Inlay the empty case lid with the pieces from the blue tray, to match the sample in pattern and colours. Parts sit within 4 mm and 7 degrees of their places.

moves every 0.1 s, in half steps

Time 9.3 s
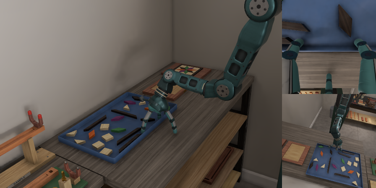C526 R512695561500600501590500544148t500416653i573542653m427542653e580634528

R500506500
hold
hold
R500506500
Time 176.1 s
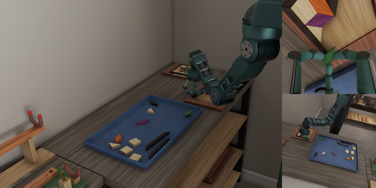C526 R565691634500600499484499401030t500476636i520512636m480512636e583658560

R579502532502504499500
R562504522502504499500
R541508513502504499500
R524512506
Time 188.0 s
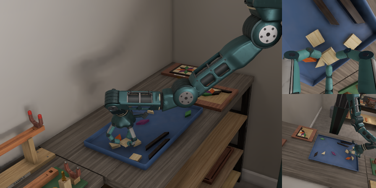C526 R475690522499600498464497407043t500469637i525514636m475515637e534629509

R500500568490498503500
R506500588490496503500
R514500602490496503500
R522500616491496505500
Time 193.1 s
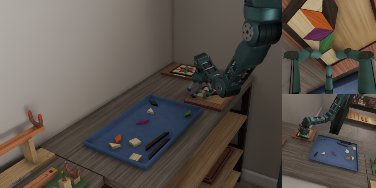C526 R572695636498600500482499402043t500469637i525514636m475515637e588646556

Rm499501500
Rt500498500i502501500m498501500
Rt500497501i502501500m497502500
Ri502501500
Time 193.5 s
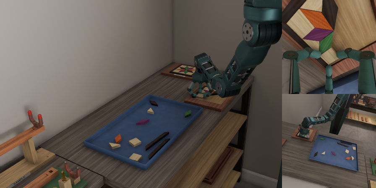C526 R572696636498600500482499402046t500468636i526515637m473515637e588646556

R500498500
R500496500t500498502
R495490504t500498501
R487480506502500501500t500499500
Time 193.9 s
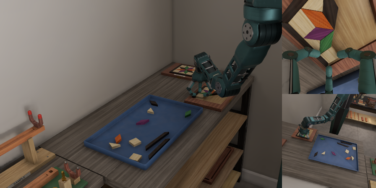C526 R571694637498600500482499402049t500465638i527516637m472516637e588646556

R468476511504496501500t500501499i501500500
R448476515507494502500t500502499
R423478515507492502500
R403482510505488503500
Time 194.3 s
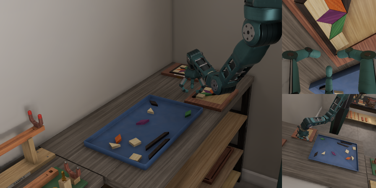C526 R559689639497600504486503401049t500467637i528516637m472516637e583644559

R387484503505486503500
R378488493504484501500
R374496481502484501500
R375502470500484500500
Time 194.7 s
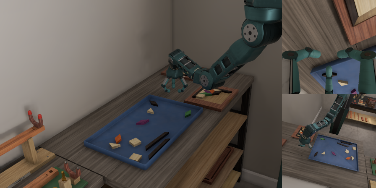C526 R533688637496600505498505400049t500467637i528516637m472516637e571638561

R385510461498484499500
R398514456497484497500
R419518454495486497500
R439518459495490497500
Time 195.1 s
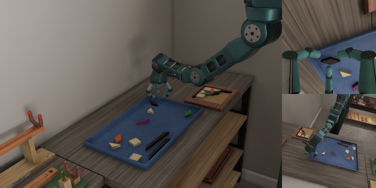C526 R513691628498600502509502400049t500467637i528516637m472516637e560632560

R459516466495492497500
R477512475497494497500
R488508487
hold
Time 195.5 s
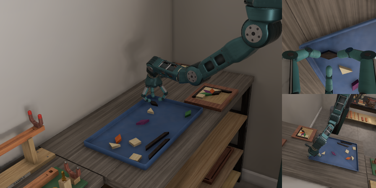C526 R508693624500600500512500401049t500467637i528516637m472516637e556630558

R499502498498500501500
R502500499
hold
hold
hold
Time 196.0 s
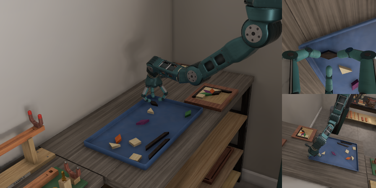C526 R508693623500600500512500401049t500467637i528516637m472516637e556630558

R498512501t500503500i497498500m503498500
R498524501t500505500i496498500m504498500
R498524501i496498500
R500516500502500499500
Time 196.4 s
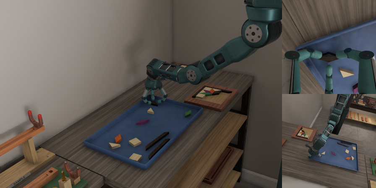C526 R508697623500600499512499401041t500471637i525514637m475514637e555629559

R500510500t500503499i498499499m502499499
Rt500501500i499500500
Rm501500500
hold
R500500500
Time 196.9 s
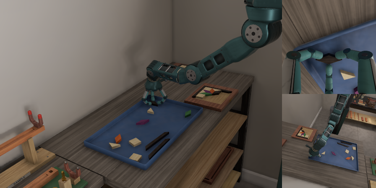C526 R508698623500600500512500401038t500473637i524514636m477514636e555629559

hold
Rt500502500i498499500m503499500
Rt500505500i496498500m505497500
Ri496497500
Rt500504500i496497500m505497500
Rt500499499i499499499m501499499
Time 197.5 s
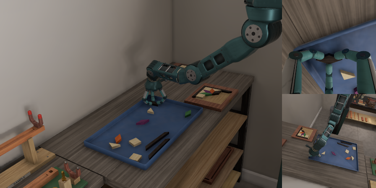C526 R508698624500600500512500401031t500477637i521512637m480512637e555629559

Rt500500498i498499498m503498498
hold
hold
Rm502499499
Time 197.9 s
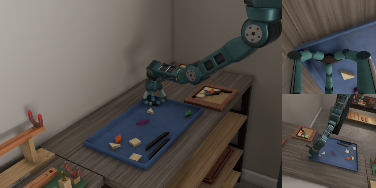C526 R508698623500600500512500401031t500476636i521512636m480512637e555629559

hold
hold
R500486500
R500472500
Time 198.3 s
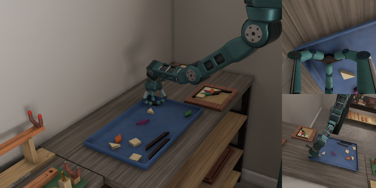C526 R508697623500600500512500401031t500476636i520512636m480512637e555630559

R500462500
R502462499
R512474505498508501500m502498498
R526490511496516501500
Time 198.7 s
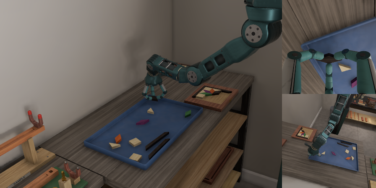C526 R508691624500600500512500401031t500476636i520512636m480512637e556631558

R542496517496526501500
R558500521494536502500
R575500525494546502500m502498499
R589500527494556502500m502498499
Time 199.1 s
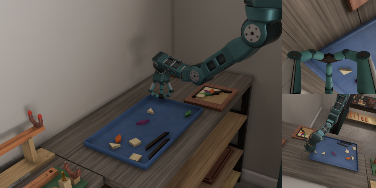C526 R518690627498600497490497401031t500476636i520512636m480512636e561632561

R603500527494566500500m502498499
R613500526494572500500m502498499
R620502520498574499500
R621502516499576498500
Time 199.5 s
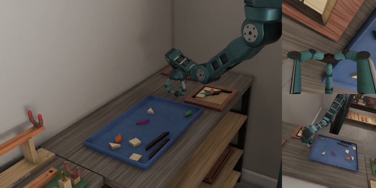C526 R544690633495600495438493422031t500476636i520512636m480512636e569633565

R619502510499576496500
R616502505500574494500
R606502499502566491500
R593502497502558491500m502498498
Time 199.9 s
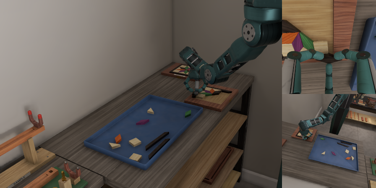C526 R568691634496600498407496464031t500476636i520512636m480512636e578635568

R573502494500546494500m502498498
R558504492500536494500i499498499m502498498
R538508494501524496500i499498499m502498499
R520512497499512496500i499498499m502498499
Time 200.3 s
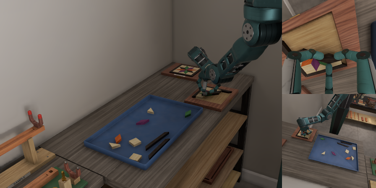C526 R581691633499600500400499490031t500476636i520512636m480512636e583636569

R508508500499504498500i499498499m502498499
Ri499498499m502498499
Ri499498499m502498499
Ri499498499m502498499
Ri499498499m502498499
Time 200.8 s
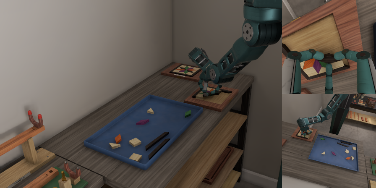C526 R583693633500600500400500494031t500476636i520512636m480512636e583635569

Ri499498499m502498499
Ri499498499m502498499
Ri499498499m502498499
Ri499498499m502498499
Ri499498499m502498499
Ri499498499m502498499
R500502500508500500500i499498499m502498499
R499506498515500500500i499498499m502498499
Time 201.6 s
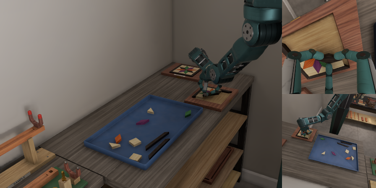C526 R582693634500600502400500494031t500476636i520512636m480512636e584636568

R499508498i499498499m502498499
R499506498i499498499m502498499
R498508501i499498499m502498499
R498512501i499498499m502498499
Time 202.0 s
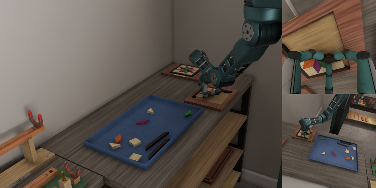C526 R582694633500600506400501494031t500476636i520512636m480512636e584639566

R499508502i499498499m502498499
R499504502i499498499m502498499
R497502503i499498499m502498498
Ri499498499m502498498
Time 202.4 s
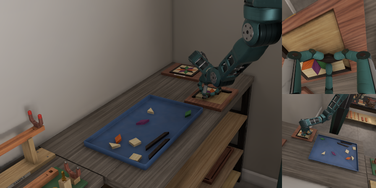C526 R582696634500600506400501494031t500476636i520512636m480512636e584638566

Ri499498499m502498499
Rt500501500i499498499m502498499
Ri499498499m502498499
Ri499498499m502498499
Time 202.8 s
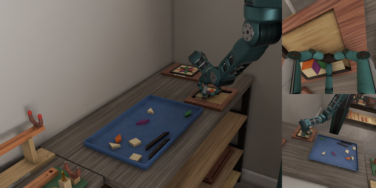C526 R582696634500600506400501494031t500476636i520512636m480511636e584638566

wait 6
Ri499498499m501498499
hold
Ri499498499m501498499
Rt500501500i500499500m500499500
Rt500499500
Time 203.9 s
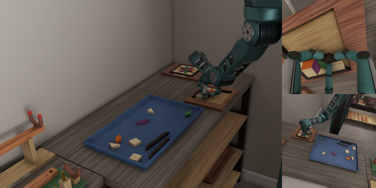C526 R582696634500600506400501494031t500476636i520512636m480511636e584638566

Ri501501500m499501500
R500500500t500498500i502501500m498501500
Rt500497500i503502500m497502500
Rt500498500i502501500
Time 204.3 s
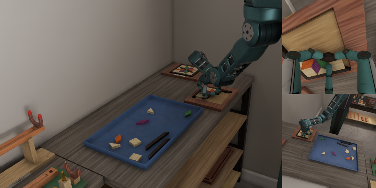C526 R582696634500600506400501493035t500473637i522513636m479512636e584638566

Rm498501500
hold
R500498500
R500494500
R492486502502500501500i501500500
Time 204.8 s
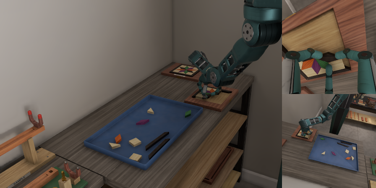C526 R582695634500600506400501494038t500472637i523513636m477513636e584638566

R485482504505502505500
R466484512511506509500
R445490519516508514500
R423492523522512519500
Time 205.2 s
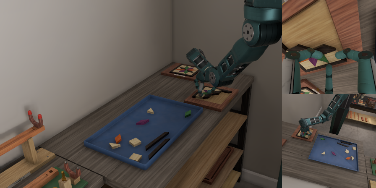C526 R577692636496599512400496496038t500472637i524514636m477513636e582638566

R408492526525518524500
R391488524527522530500
R381486521526524534500
R377482514523526539500
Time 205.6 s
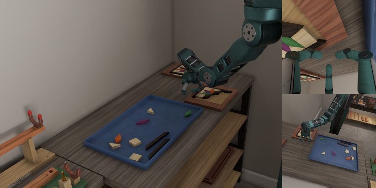C526 R552690642479592534404474509038t500472637i524514636m477513636e576637565

R375480506520528540500
R375480498516532541500
R376480489512536544500
R378478478507538546500
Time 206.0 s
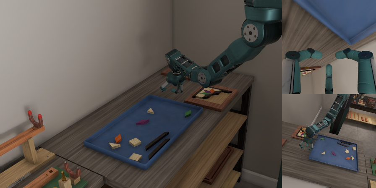C526 R525685643463577552420445525038t500472637i524514636m477513636e568635562

R379478467500540546500
R382482456494544545500
R387488444488548545500
R394494432481550543500
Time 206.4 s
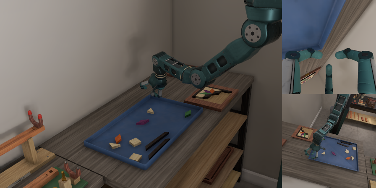C526 R499681634458566563454425548038t500472637i524514636m477513636e559634557

R401500420474550541500
R412506408468550536500
R423512401465550531500
R433518394461548523500
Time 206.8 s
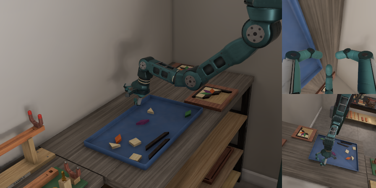C526 R480682615465569563496432573038t500472637i524514636m477513636e551632551

R442520390459546518500
R451520385458542512500
R461522382457540508500
R467520381455538504500
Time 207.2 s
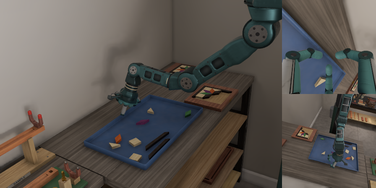C526 R469687591476584549528457586038t500472637i524514636m477513636e545631544

R472520379456534500500
R479516379458532497500
R485516380459532493500
R491512386460530490500
